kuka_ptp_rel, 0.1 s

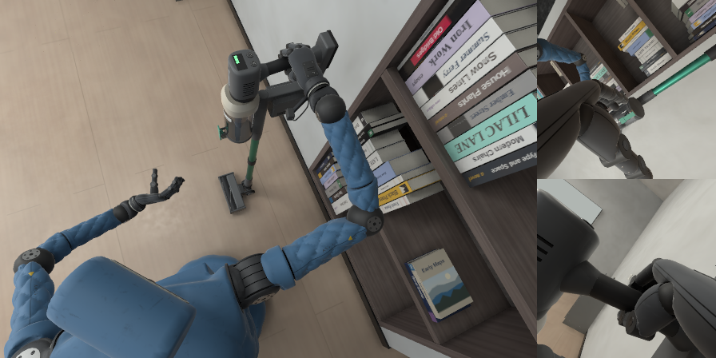R joints -3 94 44 97 81 -37 18, 618 -527 1146, 70 4 -72, 72 -3 70, 1, tips 16 36 120, 24 54 123, 6 53 121, -13 53 119. L joints 75 19 -112 73 -127 -53 106, 571 -74 730, 74 -65 18, 68 71 -20, 96, tips 17 13 122, 29 -106 123, 6 -107 125, -18 -107 121. Torso joints 199. Camera 150 -235 1776, 25 -19 -95, -37 -93 8

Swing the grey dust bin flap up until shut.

R: PTP_REL {A1 -0.34, A2 -0.14, A3 -0.18, A4 -3.99, A5 5.86, A6 0.47, A7 -6.33}
R: GRIP(0.0)
